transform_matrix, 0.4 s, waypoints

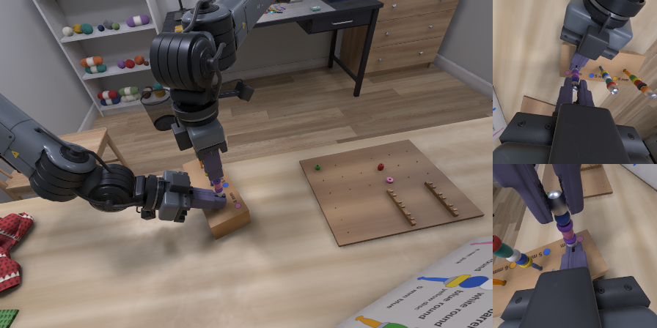R 296 15 72, 6 85 -52, 100 -7 0, 3. L 297 21 170, 0 -1 -100, -99 -11 0, 13. Base. Camera 648 17 512, -70 14 -70, 29 95 -10
right matrix: 0.039 0.997 0.061 0.296 0.522 -0.072 0.850 0.015 0.852 -0.001 -0.523 0.072; gripper: 0.003
left matrix: 0.113 -0.994 -0.002 0.297 -0.994 -0.113 -0.006 0.021 0.006 0.002 -1.000 0.170; gripper: 0.013
base: 0.000 0.000 0.000

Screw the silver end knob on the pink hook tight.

right matrix: 0.037 0.997 0.061 0.296 0.521 -0.072 0.851 0.015 0.853 0.000 -0.522 0.072; gripper: 0.000
left matrix: -0.686 -0.727 0.000 0.297 -0.727 0.686 -0.005 0.021 0.003 -0.003 -1.000 0.170; gripper: 0.000
